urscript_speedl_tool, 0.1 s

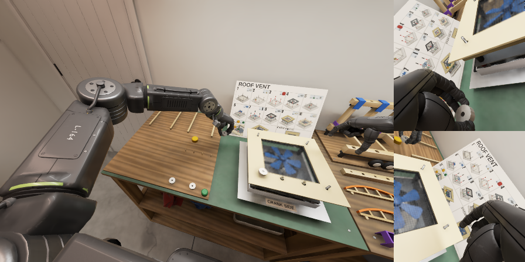R 476 314 288, 0 100 0, -34 0 94, 46, tips 13 -1 105, 13 79 105, 5 36 62, -8 34 55, -18 33 50. L 125 411 432, 0 100 0, -93 0 -37, 18, tips 13 -23 104, 20 -53 105, 5 -54 105, -8 -35 48, -18 -34 44. Base. Camera 542, 0 68 73, 100 0 0

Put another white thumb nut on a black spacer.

speedl(in_tool([0.000, 0.000, 0.000, 0.00, 0.00, 0.00]), a=5) # right
rq_move(110) # right
set_thumb([0.000, 0.000, 0.000]) # right
set_index([0.000, 0.000, 0.000]) # right
set_middle([0.000, 0.000, 0.000]) # right
set_ring([0.000, 0.000, 0.000]) # right
set_little([0.000, 0.000, 0.000]) # right
speedl(in_tool([0.117, -0.209, -0.104, 0.00, 0.00, 0.00]), a=5) # left
rq_move(245) # left
set_thumb([-0.016, -0.006, 0.008]) # left
set_index([0.000, 0.000, 0.000]) # left
set_middle([0.000, 0.000, 0.000]) # left
set_ring([-0.010, -0.009, -0.007]) # left
set_little([-0.003, -0.010, -0.010]) # left
set_base([0.000, 0.000, 0.00])
